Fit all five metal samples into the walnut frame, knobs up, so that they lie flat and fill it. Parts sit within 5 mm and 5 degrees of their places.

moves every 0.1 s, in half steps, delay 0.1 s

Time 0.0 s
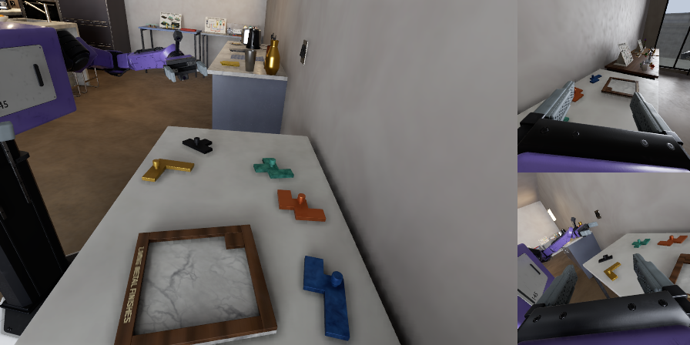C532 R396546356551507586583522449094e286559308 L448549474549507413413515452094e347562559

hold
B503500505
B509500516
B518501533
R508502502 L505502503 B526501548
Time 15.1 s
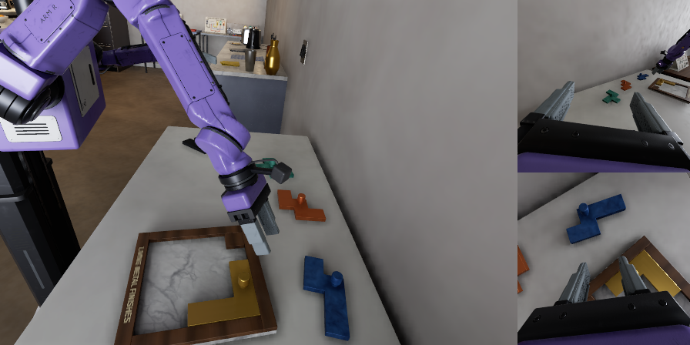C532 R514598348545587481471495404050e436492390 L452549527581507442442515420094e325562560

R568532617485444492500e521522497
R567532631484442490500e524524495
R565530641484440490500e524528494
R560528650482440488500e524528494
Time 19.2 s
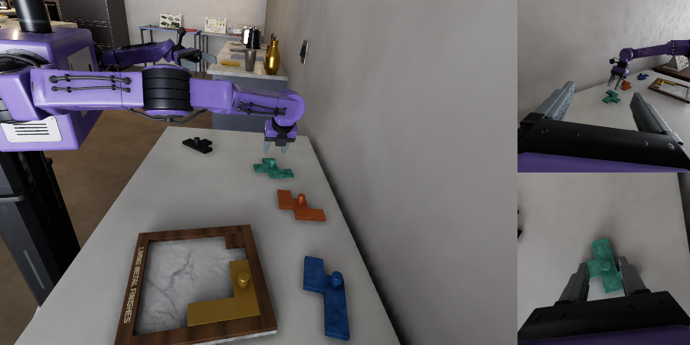C532 R521603460494587550599500512050e459539382 L452549527581507442442515420094e325562561

R499556506
R500538502
R500522502
R502510500
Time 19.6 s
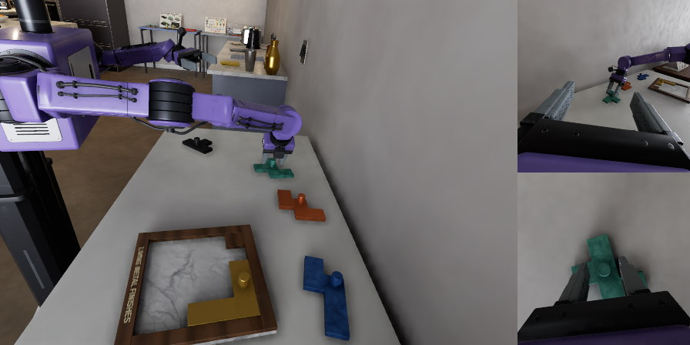C532 R520614461494587550599500512050e459546385 L452549527581507442442515420094e325562561

R500504500
hold
R498500500500500500460
R500498500500500500460
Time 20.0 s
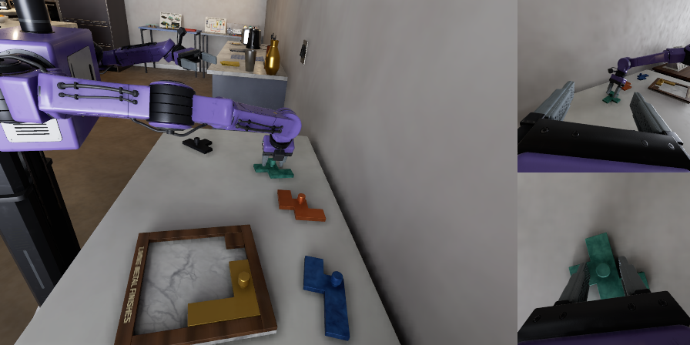C532 R520615461494587550599500512050e459546385 L452549527581507442442515420094e325562561

R500498500500500500460
R500500500500500500479
hold
hold
R499476498
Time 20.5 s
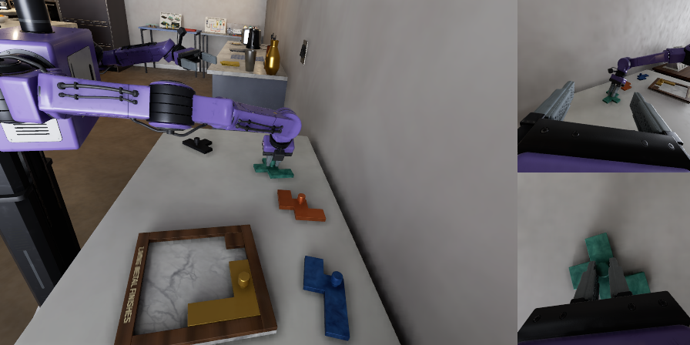C532 R520615461494587550599500512021e459546385 L452549527581507442442515420094e325562561

R499450496500504500500
R497418479500518500500
R489404460500532500500
R482414438500550500500
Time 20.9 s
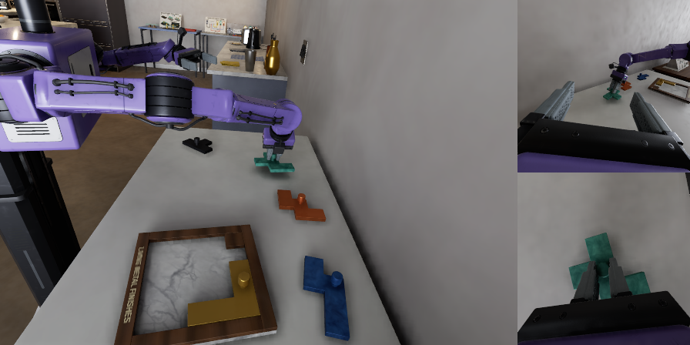C532 R520607460497587550600500506021e459541382 L452549527581507442442515420094e325562561

R477438425502560500500
R474466420501566502500
R475484418501568502500
R475494418500570502500e461436431
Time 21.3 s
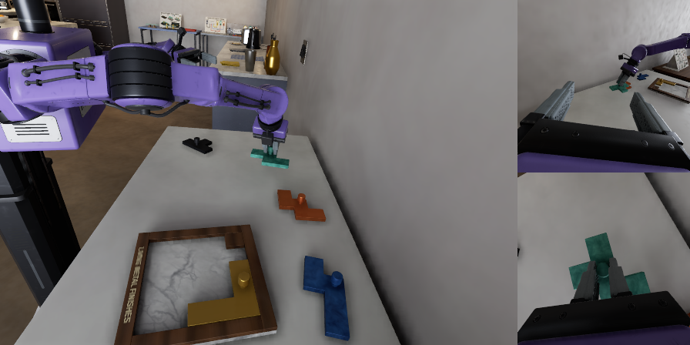C532 R516596445517586547594500466021e454525358 L452549527581507442442515420094e325562561

R475498418500570502500e459432447
R475498418500570500500
R475500416500570500500
R476500414500570502500
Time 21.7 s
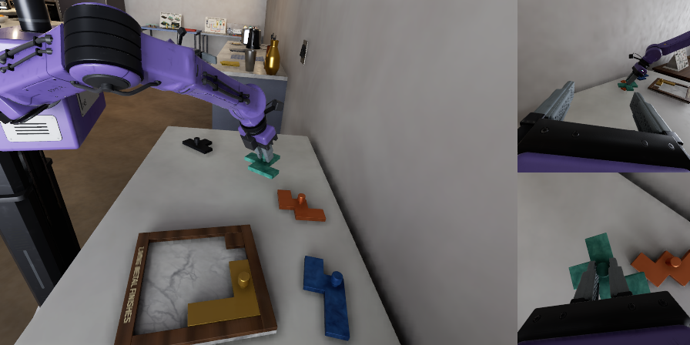C532 R512596433533586538575500434021e449516351 L452549527581507442442515420094e325562560

R478500414498570501500
R478500414498570501500
R478500414498572501500
R478500414498572500500
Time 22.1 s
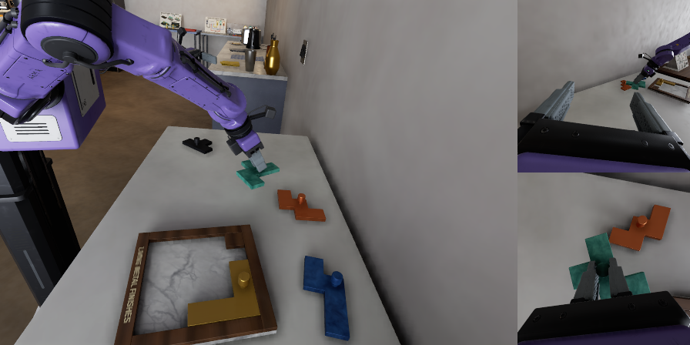C532 R508596418545586522542501409021e442507347 L452549527581507442442515420094e325562560

R476500412498572500500
R476500412498572500500
R476500412498572501500
R476498414498572501500
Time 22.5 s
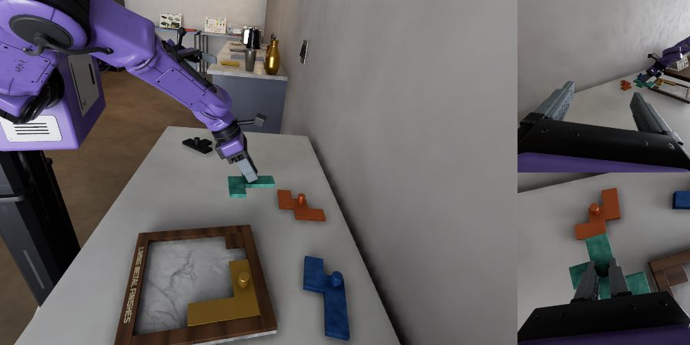C532 R503596403550587502501501400021e437503344 L452549527581507442442515420094e325562560

R476498414498570501500
R476498414498570500500
R476500412498572500500
R474500411498572501500
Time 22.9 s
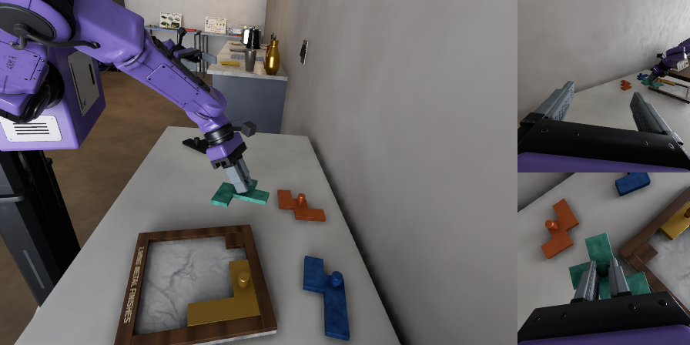C532 R499596389546587481461501408021e434501342 L452549527581507442442515420094e325562560

R474498411498572501500e490492500
R474498413498572501500e490492498
R474498413498572501500e491496496
R473500415498572501500e494500492
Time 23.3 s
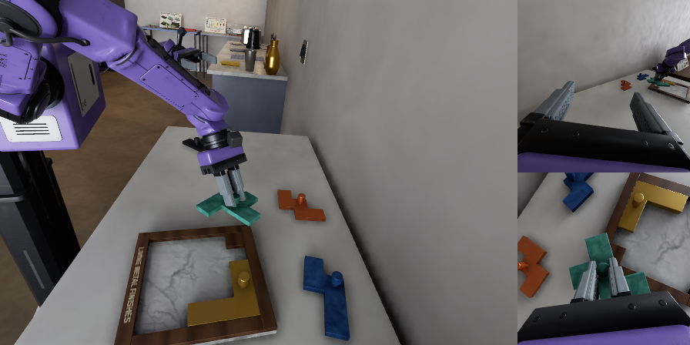C532 R494596374534587464426501432021e432500341 L452549527581507442442515420094e325562560

R474504413498570501500
R474514413498570500500
R473524417498568500500
R478542437498554501500
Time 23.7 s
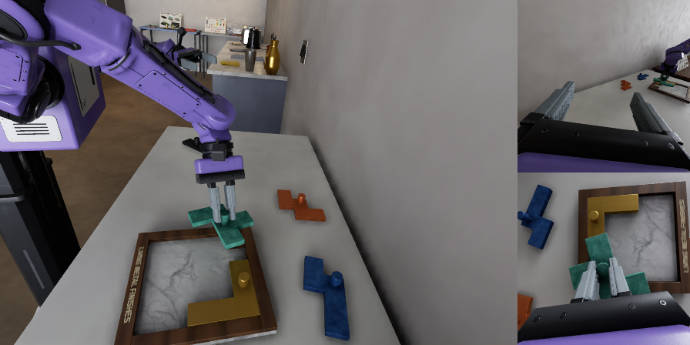C532 R489598359516587454405501468021e431501338 L452549527581507442442515420094e325562561

R486556457498536501500
R493554480
R498540493500506500500
R500520500
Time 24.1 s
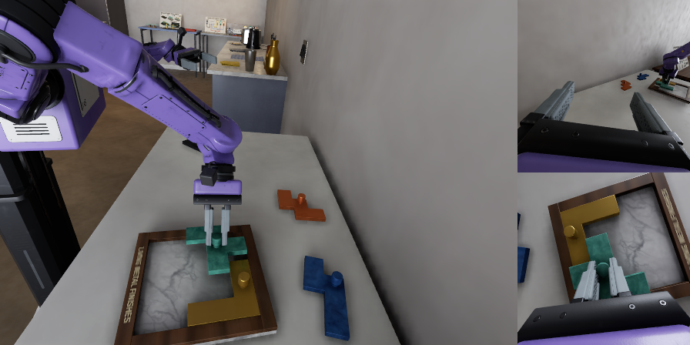C532 R487608352505587450401500489021e434507337 L452549527581507442442515420094e325562560

hold
R500500500
hold
hold
R500500500
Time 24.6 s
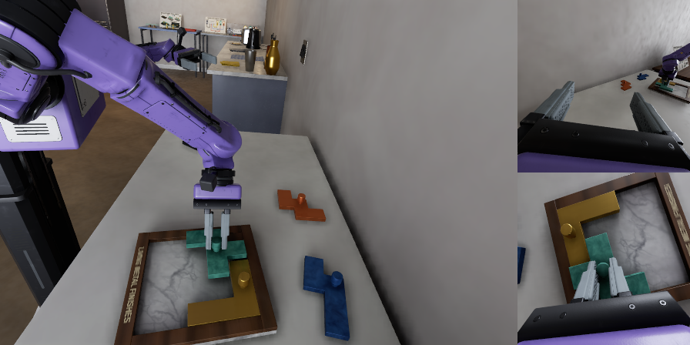C532 R487609352505587451401500489021e435508337 L452549527581507442442515420094e325562560

R500502500
R500506502
R500510502499500498500
R501512502
R503512503
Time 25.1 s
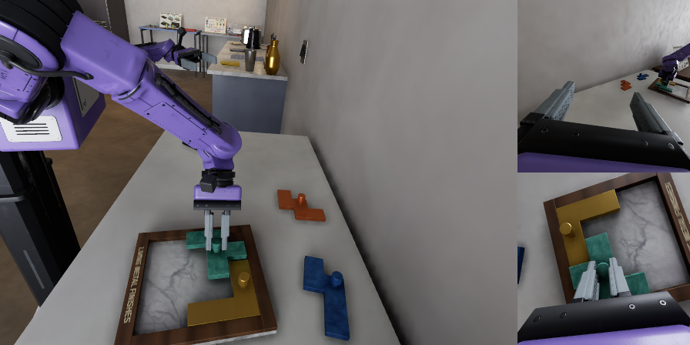C532 R487610352506587450401500489021e435508337 L452549527581507442442515420094e325562561

R503510503
R501510502
R501510502
hold
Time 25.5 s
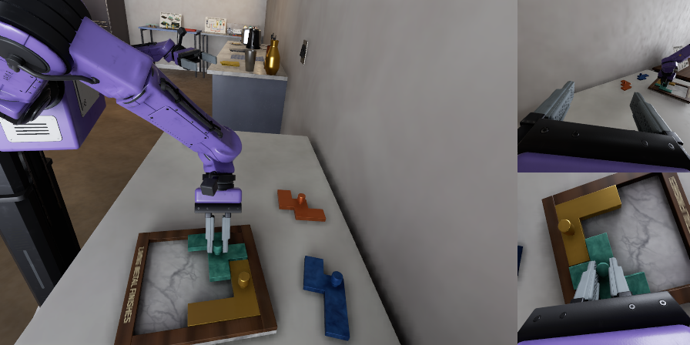C532 R487612353506586450401501489021e437509338 L452549527581507442442515420094e325562561

hold
hold
R500500500500500500517
hold
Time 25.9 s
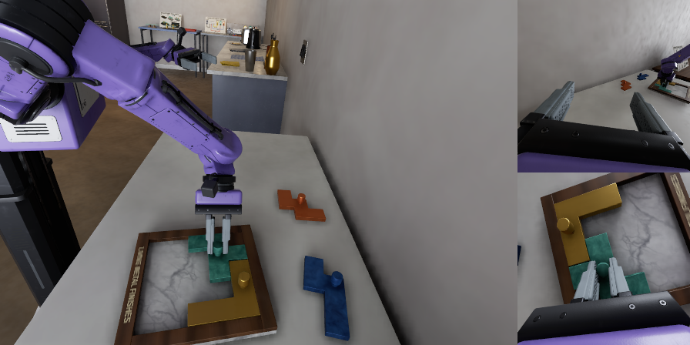C532 R487613353506586450401500489021e437510338 L452549527581507442442515420094e325562561

hold
hold
hold
R500498500
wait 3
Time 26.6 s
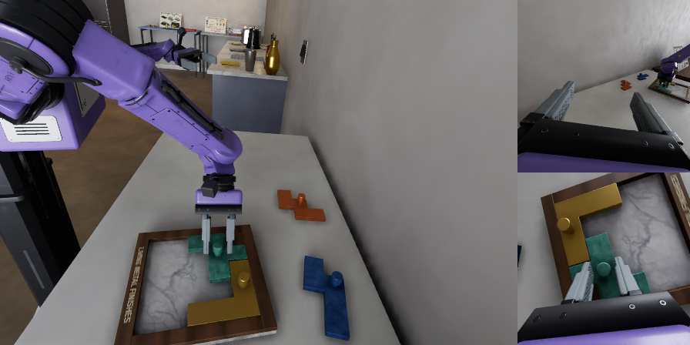C532 R488612353506586450401500489038e437510338 L452549527581507442442515420094e325562560

R500480500
R504458499
R530438495500492500500
R562436488500484500500
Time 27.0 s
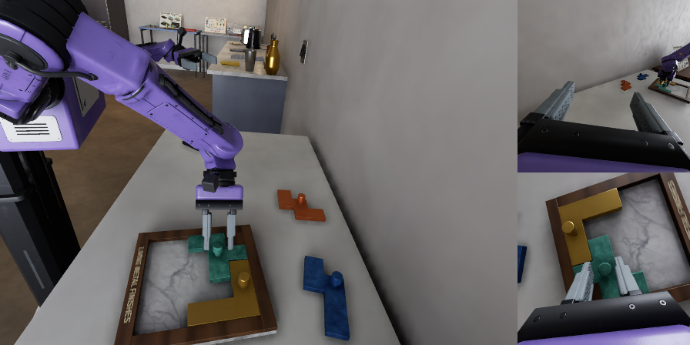C532 R489607353507586450401501488038e435507337 L452549527581507442442515420094e325562561

R596450484500476500500
R616468481500472500512
R625484479500468500500
R627494477500468500500
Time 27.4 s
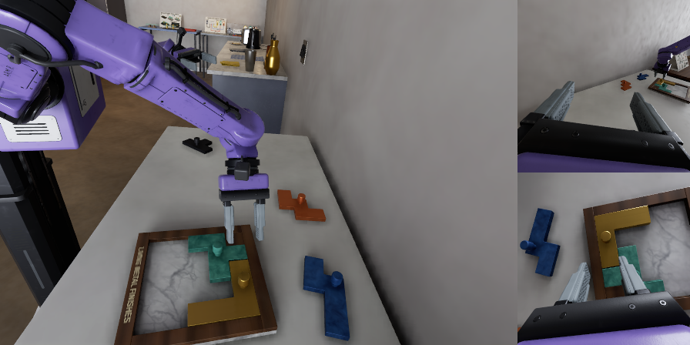C532 R504600350513587452403500475050e436507339 L452549527581507442442515420094e325562560

R626498479500466500500
R628502480500466498500
R628506480500466498500
R624510481500468498500
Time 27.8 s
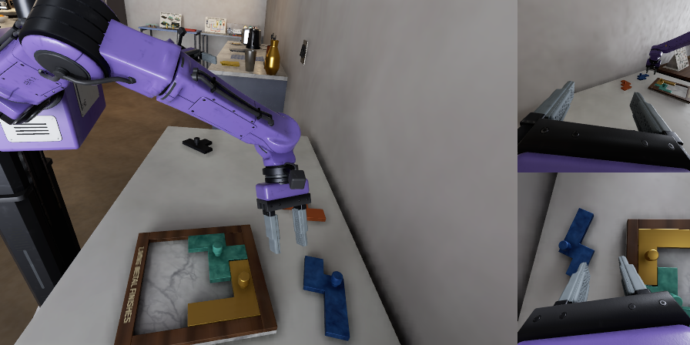C532 R526600346521587455410499457050e443513344 L452549527581507442442515420094e325562560

R609514483500470498500
R590516487499476498500
R562516488499482498500
R541512493500488498500
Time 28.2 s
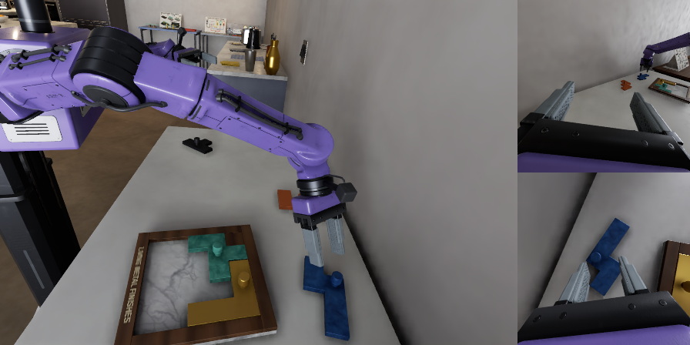C532 R544602343528587459418499443050e451523351 L452549527581507442442515420094e325562560

R522508495
hold
hold
hold
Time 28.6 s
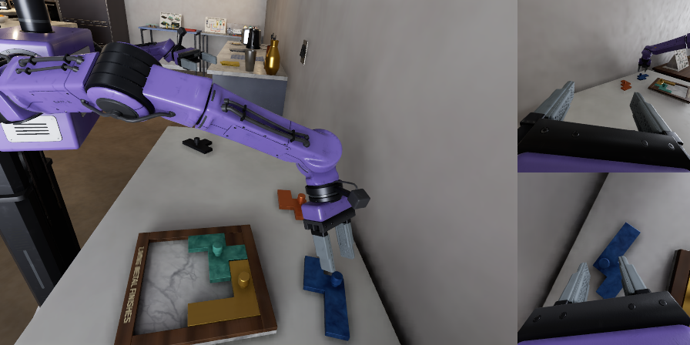C532 R548603343530587460420500439050e453528353 L452549527581507442442515420094e325562560

hold
R503520495499500498500
R509542490
R511558490
R510556492
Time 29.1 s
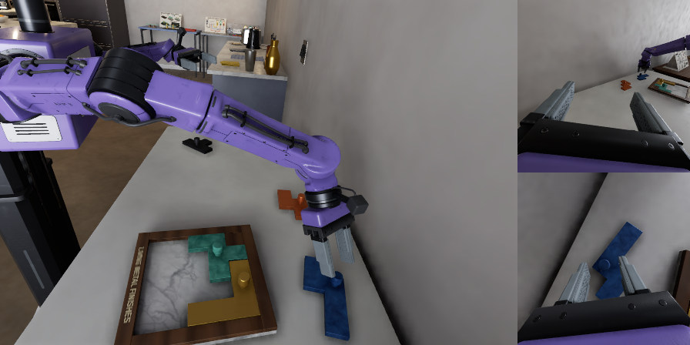C532 R549607342531586460420500439050e454530354 L452549527581507442442515420094e325562561

R505542495
R503526497
hold
hold
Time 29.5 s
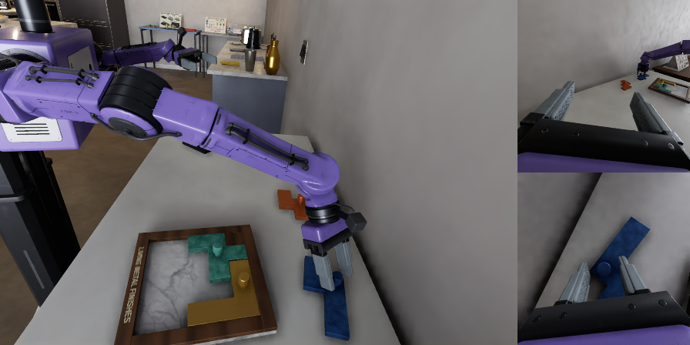C532 R550614341531586460420500440050e455536355 L452549527581507442442515420094e325562561

hold
R500500500500498500460
R500500500500500500460
R500500500500500500460
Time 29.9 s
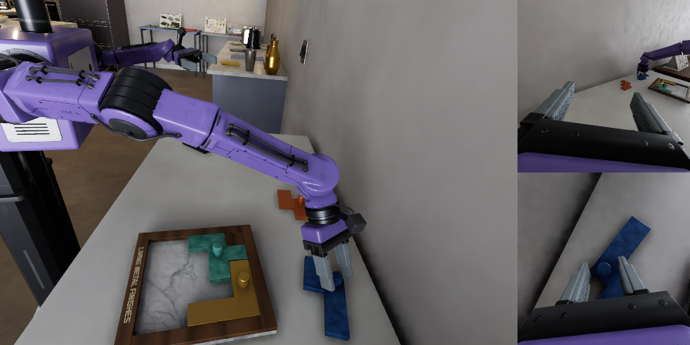C532 R550615341531586460421500439032e455536356 L452549527581507442442515420094e325562560

R500500500500500500479
hold
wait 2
Re496504493
Re497512487
